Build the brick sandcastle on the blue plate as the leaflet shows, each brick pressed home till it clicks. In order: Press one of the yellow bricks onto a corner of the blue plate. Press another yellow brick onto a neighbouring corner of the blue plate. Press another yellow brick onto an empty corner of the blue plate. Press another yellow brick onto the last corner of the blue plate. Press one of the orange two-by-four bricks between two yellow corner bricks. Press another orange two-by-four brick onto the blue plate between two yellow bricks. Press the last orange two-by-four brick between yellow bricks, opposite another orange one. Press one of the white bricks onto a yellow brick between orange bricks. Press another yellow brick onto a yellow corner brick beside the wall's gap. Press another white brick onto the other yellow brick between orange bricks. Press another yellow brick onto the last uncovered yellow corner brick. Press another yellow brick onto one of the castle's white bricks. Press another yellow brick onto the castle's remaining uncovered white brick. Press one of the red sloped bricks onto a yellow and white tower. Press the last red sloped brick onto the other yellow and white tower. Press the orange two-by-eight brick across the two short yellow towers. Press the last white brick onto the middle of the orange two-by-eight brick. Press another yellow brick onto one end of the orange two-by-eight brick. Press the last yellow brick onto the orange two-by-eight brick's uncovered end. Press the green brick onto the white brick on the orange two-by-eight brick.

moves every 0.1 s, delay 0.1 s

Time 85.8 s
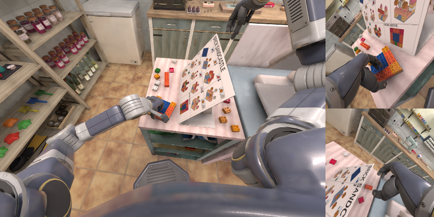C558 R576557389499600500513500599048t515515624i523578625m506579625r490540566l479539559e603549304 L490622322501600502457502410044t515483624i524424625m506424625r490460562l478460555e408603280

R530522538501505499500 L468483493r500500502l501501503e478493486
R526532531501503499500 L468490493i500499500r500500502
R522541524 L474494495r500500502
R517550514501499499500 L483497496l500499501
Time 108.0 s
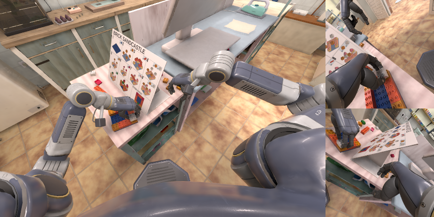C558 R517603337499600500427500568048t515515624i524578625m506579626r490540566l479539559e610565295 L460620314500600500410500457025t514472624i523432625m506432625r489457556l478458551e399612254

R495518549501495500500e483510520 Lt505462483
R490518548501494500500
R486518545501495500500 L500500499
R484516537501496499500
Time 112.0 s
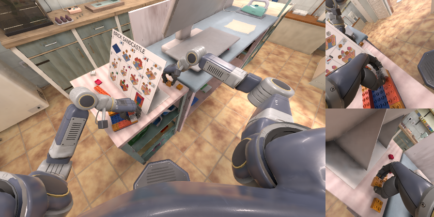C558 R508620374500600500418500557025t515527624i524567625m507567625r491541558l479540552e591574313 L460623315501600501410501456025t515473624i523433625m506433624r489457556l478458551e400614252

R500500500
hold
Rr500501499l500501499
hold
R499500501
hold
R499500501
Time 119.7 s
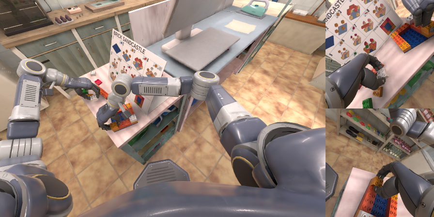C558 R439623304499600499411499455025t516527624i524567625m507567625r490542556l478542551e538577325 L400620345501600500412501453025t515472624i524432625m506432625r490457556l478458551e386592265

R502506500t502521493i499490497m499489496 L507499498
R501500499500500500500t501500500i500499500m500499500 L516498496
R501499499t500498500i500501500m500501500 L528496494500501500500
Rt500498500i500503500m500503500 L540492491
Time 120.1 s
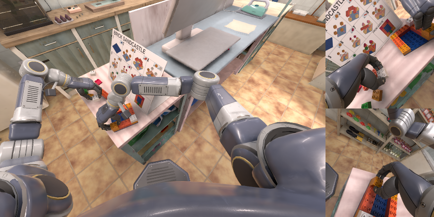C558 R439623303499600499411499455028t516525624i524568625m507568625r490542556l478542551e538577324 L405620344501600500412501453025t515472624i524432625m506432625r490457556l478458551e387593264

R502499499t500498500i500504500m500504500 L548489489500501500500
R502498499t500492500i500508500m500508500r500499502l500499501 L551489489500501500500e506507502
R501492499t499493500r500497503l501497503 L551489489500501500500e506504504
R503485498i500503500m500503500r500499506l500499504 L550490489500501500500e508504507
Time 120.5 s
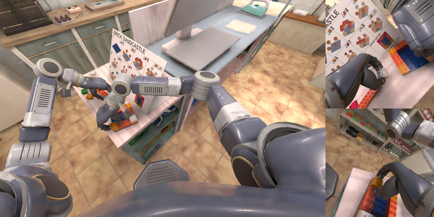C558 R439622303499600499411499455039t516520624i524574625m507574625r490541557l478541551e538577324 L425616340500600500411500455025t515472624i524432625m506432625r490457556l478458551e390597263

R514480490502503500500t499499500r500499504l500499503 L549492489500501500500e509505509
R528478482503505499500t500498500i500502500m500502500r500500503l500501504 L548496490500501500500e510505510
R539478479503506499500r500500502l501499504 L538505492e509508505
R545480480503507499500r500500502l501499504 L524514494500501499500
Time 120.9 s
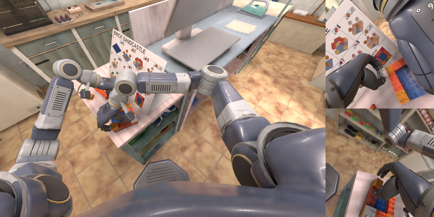C558 R447614298500600502409501460045t515517624i524577625m507577625r490540562l478540556e544572326 L446614336500600500410500456025t515472624i524432625m506432625r490457556l478458551e393600266

R548481485504508498500r500500502e539483501 L512515497
R549481490504508498500r500500502e542481498 L503511499
R550483497504508498500r500500502e546485494 L500506499
R550485503504508499500e550491489
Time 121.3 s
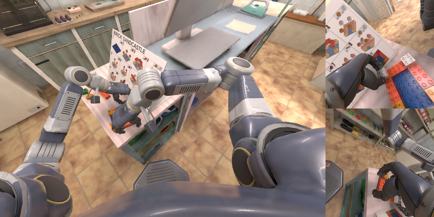C558 R468605293502600508404504471048t515516624i524578625m507578625r490540565l479539559e560565326 L450619335501600500410501457025t515472624i524432625m506432625r490457556l478458551e396603265

R550486510504507499500e551492483 L501500499500500501500
R549487515504507498500
R547489521504507498500
R545492526504508499500
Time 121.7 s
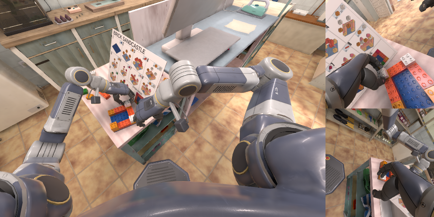C558 R489600299504599514402507483048t515516624i524578625m507578625r490540566l479539559e582561320 L450619335500600500410500457025t515472624i524432625m506432625r490457556l478458551e396603265

R542494531504508499500e545505466
R539496534504507499500e536505467
R536498538504507499500e528506470
R532499541505507500500
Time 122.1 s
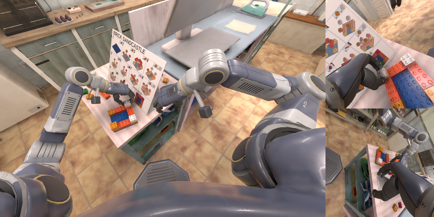C558 R507597314507598519400508494048t515516624i524578625m507578625r490540566l479539559e602564305 L449620335500600500410500457025t515472624i524432625m506432625r490457556l478458551e396604265

R528501543505508500500
R524504545505508499500
R520506547505507499500e502504496
R515508548505507500500e500503500
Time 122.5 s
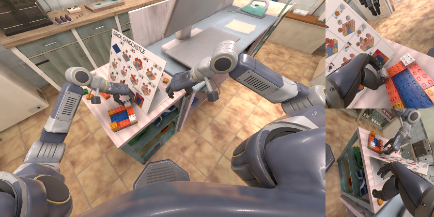C558 R518599333510596525401508506048t515516624i524578625m507578625r490540566l479539559e609568296 L449620335500600500410500457025t515472624i524432625m506432625r490457556l478458551e396604265

R509509549505508500500e493504508
R503511550505508500500e488505514
R497513549505507501500e486506516
R492515548506507501500e482507519
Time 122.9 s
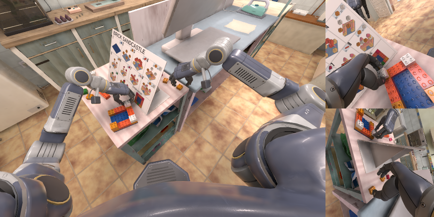C558 R522603356512595530402507518048t515516624i524578625m507578625r490540566l479539559e606569299 L449620335500600500410500457025t515472624i524432625m506432625r490457556l478458551e396604265

R485517546506507501500e478507522
R479517543506507501500e475506523
R474518539506507501500e472506523
R471518536506507501500
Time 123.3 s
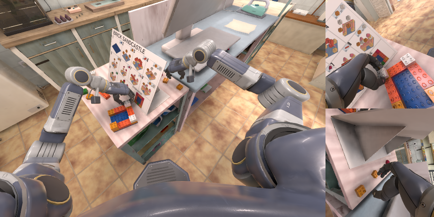C558 R515611376515592535404504529048t515516624i524578625m507578625r490540566l479539559e598572307 L449619335500600500410500457025t515472624i524432625m506432625r490457556l478458551e396604265

R471516528505506501500
R474513520504504502500
R482509512503503502500
R490506506
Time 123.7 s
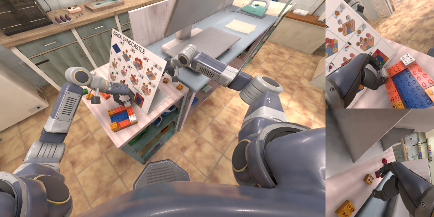C558 R505618388516591539407501536048t515516624i524578625m507578625r490540566l479539559e586575315 L450620335500600500410500457025t515472624i524432625m506432625r490457556l478458551e396604265

R495503501
R498501499501500500500
hold
hold
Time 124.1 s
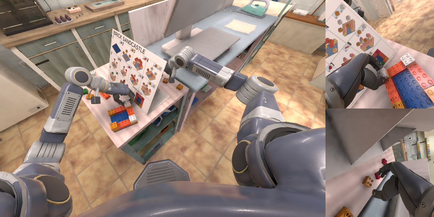C558 R503619389516590540407500537048t515516624i524578625m507578625r490540566l479539559e583576316 L450620335500600500410500457025t515472624i524432625m506432625r490457556l478458551e396604265

hold
hold
hold
L500499498
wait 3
R499508498500499500500 L500501499
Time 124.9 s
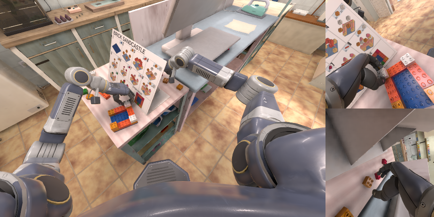C558 R503619389516590540407500537048t515516624i524578625m507578625r490540566l479539559e583576316 L449620335500600500410500457025t515472624i524432625m506432625r490457556l478458551e396604265

R499518498500497500500t500502500i500497500m500498500 L500504499
R500521499t500506500m500497500e499508498 L501505500
R500519499t500503500 L501505501
R500514499500499500500t500510500i500490500m500490500 L500503498i497522492
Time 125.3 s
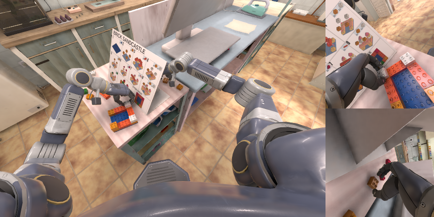C558 R502626389515590541406500535042t515519624i524576625m507576625r490540566l479539559e583579316 L450621335500600500410500457025t515472624i524432625m506432625r490457556l478458551e396604265

R500508499t500510500i500489500m500489500 L498501496
R500503499t500510500i500488500m500488500 L500500499
Rt499500500i500499500m499500500 L503501502
Rt501515496i499494498m499494497r500501499l500500499 L502505502
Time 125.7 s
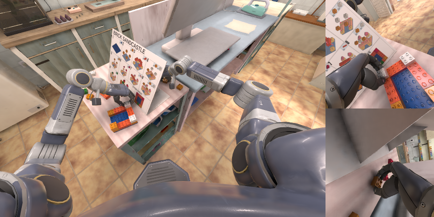C558 R502629389515590541406500534028t515524625i524567626m507567626r490540566l479539559e582581315 L450621335500600500410500457025t515472624i523432625m506432625r490457556l478458551e396605264

Rt504531488i498487495m499488494r500500497l500500497 L500509500
Rt505540482i497481493m499482492l501500497 L499512499
R500498499t505538483r500500497 L499512499
R500492500t505538483i497478493m499480492r500500497l501501498 L499513499i498519494
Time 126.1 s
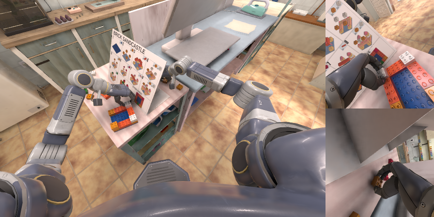C558 R502630389515590541406500534025t515527624i524568625m506567625r490540563l479539557e582581316 L450623336501600501410501457025t515473624i523433625m506433624r490457556l478458551e397605265

R500485501m500480491l501500498
R499477500r500500497l500500498
R499473500l500500498
R500485500r500501497l500500498
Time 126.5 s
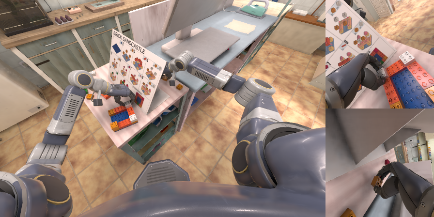C558 R502622389515590541406500534025t515527624i524567626m506567625r490540560l479539554e582578317 L450623336501600501410501457025t514473624i523433625m506433624r490457556l478458551e397606265

R500500500
R500505500l500501498
hold
Ri497479492m499481492r499501499
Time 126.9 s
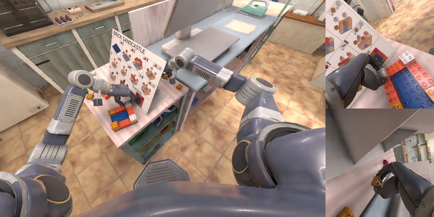C558 R502621389515590541406500534025t515527624i524567626m506567625r491541557l479540552e583577317 L450623336501600501410501457025t514473624i523433625m506433624r490457556l478458551e397606265

R499500500
hold
Rr500501499l500501499
R499500501
R499501502
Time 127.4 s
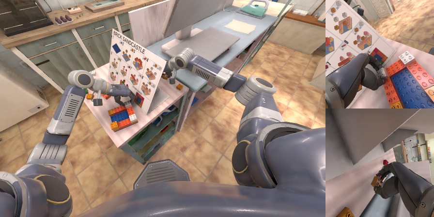C558 R502621389515590541406500534025t515527624i522567625m505567625r490542557l478541551e583577317 L450623336501600501410501457025t514473624i523433625m506433624r490457556l478458551e397606265

hold
hold
hold
R505498494500499500500e508498496 L499506499499500500500t502479494i499510498m500510497
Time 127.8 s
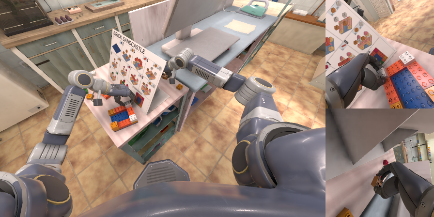C558 R502621390515590541406500534025t515527624i522567625m505567625r490542556l478541551e582577317 L450623336501600501410501457025t514473624i523433625m506433624r490457556l478458551e397606265

R511495485500497500500e517497491 L500500499500500500500t501500500i500501500m500501500
R518492472500495500500t504538482r500501500e527499483 L500500499t500502500i500499500m500499500
R523488461500493500500e533501476 L500500498t500502500i500497500m500498500
R524487452500492500500e535501471 Lt500503500i500496500m500496500
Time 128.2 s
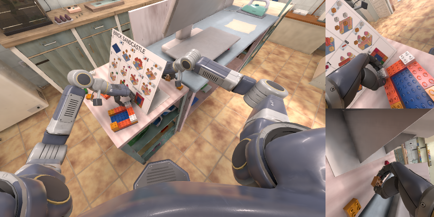C558 R508619380513590542404500529025t515527624i522567625m505567625r490543556l478541551e590577312 L450622335501600501410501457029t515476624i523431625m506431625r490457556l478458551e397605264

R519487447500492500500e532500470 L500498498t500509500i500492500m500492500r500501502l500501501
R512488445500492500500e526499472 L500492499t500508500r500504504l501503503
R505489445499491500500e520499476 L498484500500499500500t500505500i501497500m500497500r500501505l501502505
R497491445499491499500t503538483i498478492e515499482 L489479502500494500500t500501500r500501503
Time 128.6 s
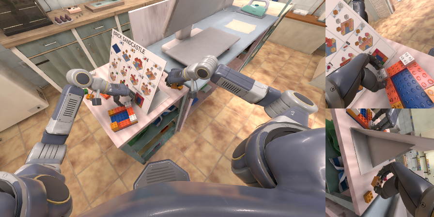C558 R515613359507590544401500517025t515527624i522567625m505567625r490543556l478541551e604577300 L450620335501600501410501456044t515483624i523423625m506424625r490459558l478461553e396605264

R489492445500492499500e509499489 L479477505500487500500t500502500i500498500m500498500r500500506l500500502
R482492446499492500500e501499498 L469482509500483500500i500498500l500499503
R476493449499491500500e496499507 L462489510500482500500r500501504
R470495452499491500500e487499518 L460493511500482500500r500500502l500500503
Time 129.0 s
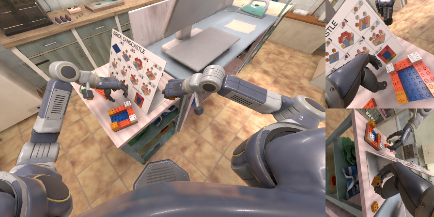C558 R509609336502590544400500504025t514527624i522567625m505567625r490543556l478541551e608577294 L439612339500600501420501440048t515485624i524422625m506422625r490460565l478460557e393601265

R466497456500492500500e478499527 L460495512500481500500
R461498461500492500500 L459497512500481500500
R457499465500491500500 L459499511500481500500
R453500470499491500500 L460500511500481500500e494495493
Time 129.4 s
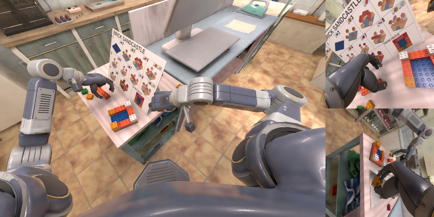C558 R494608317496590544400500491025t514527624i522567625m505567625r490543556l478541551e599576305 L422610344501600501440501420048t515485624i524422625m506422625r490460566l478461559e390599261

R450501475499492500500 L461501511500482500500
R448502481500492500500 L460503511500482501500
R447503487500491501500e443498522 L460504511500481501500
R446505495500491501500 L461506511500481501500
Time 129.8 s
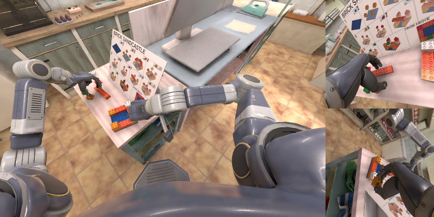C558 R472609308492590542402501479025t514527624i522567625m505567625r490543556l478541551e575577320 L404611349501600500465500406048t515485624i524422625m506422625r490460566l478461559e388598258

R447506503500491501500 L463508510500482500500
R448507511500491501500 L470511508500485500500
R450508518500491501500 L478512506501488501500
R453508525501491501500e466497501 L489512504501492501500
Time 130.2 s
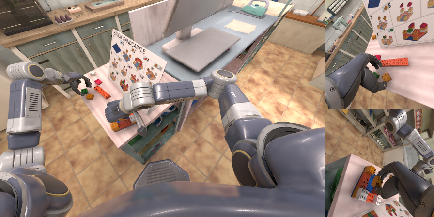C558 R448612310486590541406501466025t514527624i522567625m505567625r490543556l478541551e554576325 L389615353501600500489500401048t515485624i524422625m506422625r490460566l478461559e388598258

R458508529501492501500e471496500 L497509501500495501500
R467509529500493501500e476500498 L501504499
R477510525500495501500e483503497 L502501499
R489511515501497501500
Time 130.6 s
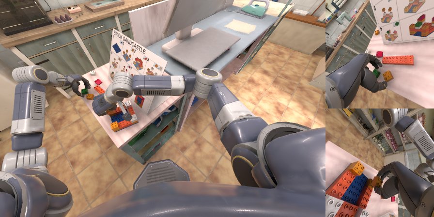C558 R431617321482590539410501456025t514527624i522567625m505567625r490543556l478541551e540575325 L387619354500600500496500400048t515485624i524422625m506422625r490460566l478461559e389599257

R498510504
R502506500
R502502500500500501500
hold
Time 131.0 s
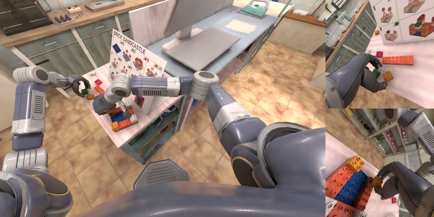C558 R429620324481590539411501454025t514527624i522567625m505567625r490543556l478541551e538577324 L387619354500600500496500400048t515485624i524422625m506422625r490460566l478461559e389600257

hold
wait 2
R502498499 L501498499
R503498498 L502498499
hold
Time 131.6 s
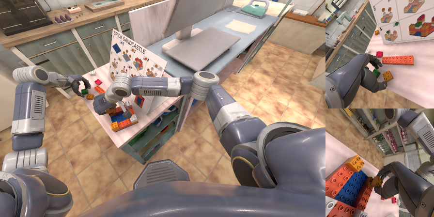C558 R429620324481590539411500454025t514527624i522567625m505567625r490543556l478541551e538577324 L387619354500600500495500400048t515485624i524422625m506422625r490460566l478461559e389600257

hold
hold
R503502498500501500500 L501509499
R504504497 L501518499t500497500i500502500m500503500e502506496
R501506500 L500520499t501493500i500503500l501500500
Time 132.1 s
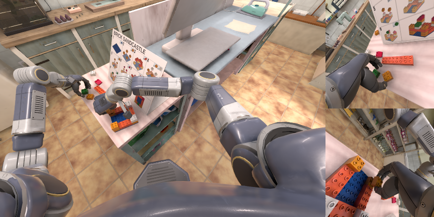C558 R430621323481590539411501455025t514527624i522567625m505567625r490543556l478541551e539577324 L387620354500600500495500400048t515485624i524422625m506422625r490460566l478461559e389600257

R497505502 L501518499t500497500l501500501
R500503500 L501514499t500490500i500510500m500509500
R505501497 L501508499t500490500i500511500m500511500
R503500499 L501503499t500490500i500511500m500511500
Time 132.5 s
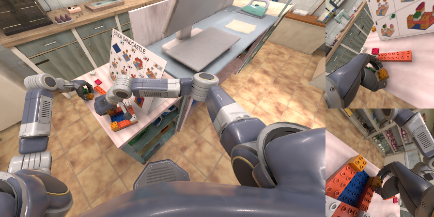C558 R429622324481590539411500455025t513527624i522567625m505567625r490543556l478541551e538578324 L387628354500600500495500400038t515480624i524426625m506426625r490460566l479461560e391603255

R498501501 Lt501495499i500502500m500502500l500500499
R497504501 Lt502479493i499508497m500507496r500500498l500500498
R500508500 Lt504464485i498515495m500514493r500500497l500500497
R502511500 L501500500t504462483i497518494m499517492
